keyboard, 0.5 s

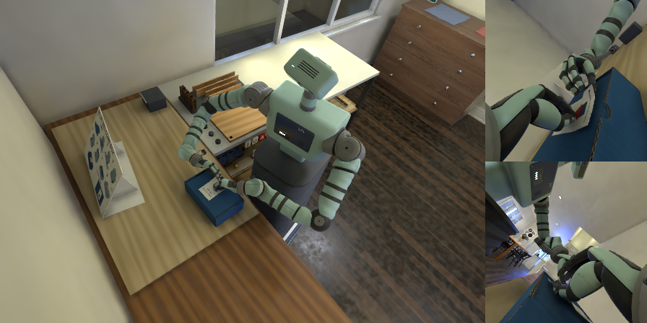R -19 1135 774, 62 58 -52, 42 -81 -40, 17, tips 12 22 104, 18 52 105, 3 52 105. L -18 1149 718, -57 82 10, 81 58 -14, 0, tips 12 -38 103, 18 -44 105, 3 -40 105. Base. Camera 2050, 7 79 61, 100 -9 0

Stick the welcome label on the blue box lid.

R> a5 w5 x1 thumb 1 2 1
